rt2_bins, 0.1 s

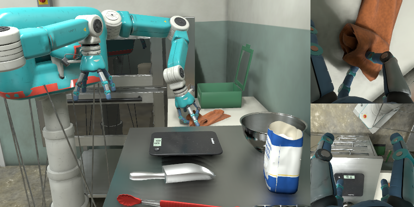R 290 15 220, 0 0 -100, 0 100 0, 126, tips 0 -73 123, 72 0 123, 0 72 123, -72 0 123. L 360 433 22, 20 28 -94, 54 77 35, 20, tips 0 17 123, 96 0 109, 0 -17 123, -94 0 111. Base. Camera 1098 -490 460, -69 66 -29, 70 71 -4

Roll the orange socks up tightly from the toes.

0 128 128 128 128 128 128 0 128 128 128 128 128 128 128 128 128 128 128 128 129 129 128 128 128 128 232 128 127 128 128 128 128 128 129 128 128 128 128 128 128 128
